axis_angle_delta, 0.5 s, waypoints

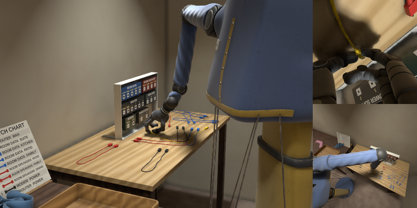R 289 -911 843, 45 -44 -78, 89 15 43, 0, tips 0 -28 165, 15 -1 169, -15 -25 119. Base. Camera 656 1393 1573, -17 -96 -23, -98 18 0

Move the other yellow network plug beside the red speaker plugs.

position: 0.5 3.0 6.0; rotation: -0.01 -0.07 1.00 6.3; gripper: 0.0; thumb: 0.0 1.5 -0.6; index: 0.0 -2.3 -1.6; middle: 0.0 0.0 0.0
base: 0.0 0.0 0.0
